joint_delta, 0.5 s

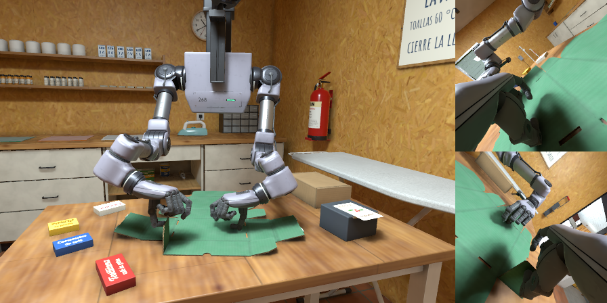R joints 37 -1 65 57 -89 -92, 611 -82 61, 22 36 -91, -8 93 35, 24, tips 16 19 108, 23 73 110, 5 43 74, -11 40 66, -27 38 60. L joints 20 -5 82 55 -91 -86, 513 43 14, 13 -39 -91, 5 92 -39, 23, tips 16 -21 108, 23 -73 110, 5 -44 75, -11 -40 66, -27 -37 59. Torso joints 458. Base. Camera 1299 67 380, -98 -2 -17, -2 100 2

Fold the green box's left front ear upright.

R531486362590551394499t500501500i500501501m500500500l500500500 L501504490510503493503t499503500i501500500m500500500r500500500l500500500 B500500500
